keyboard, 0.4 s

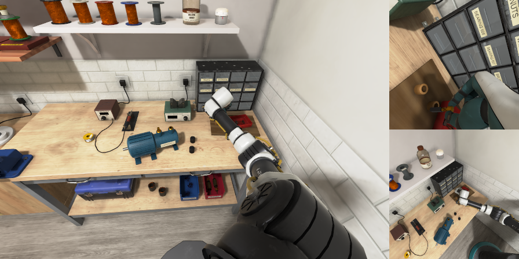R 184 556 719, 42 91 6, -13 0 99, 0, tips 15 35 124, 16 55 126, 6 44 65, -10 41 58, -21 41 53. Base. Head -46 42. Camera 1465, 1 68 73, 100 -2 0

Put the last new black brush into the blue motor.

> a4 r4 s1 q1 middle 0 1 -2 ring 0 1 -2 little 0 0 -1
